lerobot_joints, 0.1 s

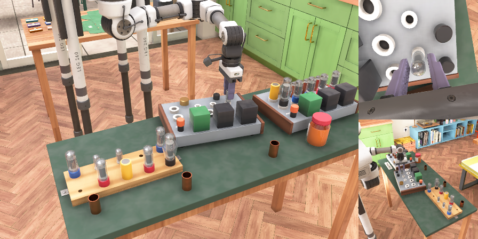R joints -93 93 90 113 88 89 85, 607 268 100, 0 0 -100, -96 27 0, 30. Torso joints 633. Base. Camera 1504 -473 729, -73 42 -54, 51 86 -1
{"j1.pos": -92.7, "j2.pos": 92.8, "j3.pos": 90.4, "j4.pos": 113.4, "j5.pos": 87.7, "j6.pos": 88.6, "j7.pos": 85.2, "grip.pos": 27, "t1.pos": 633.4, "forward.pos": 0.0, "left.pos": 0.0, "turn_left.pos": 0.0}

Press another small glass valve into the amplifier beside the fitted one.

{"j1.pos": -92.7, "j2.pos": 92.8, "j3.pos": 90.4, "j4.pos": 113.4, "j5.pos": 87.8, "j6.pos": 88.6, "j7.pos": 85.1, "grip.pos": 27, "t1.pos": 633.4, "forward.pos": -0.1, "left.pos": 0.0, "turn_left.pos": 0.0}
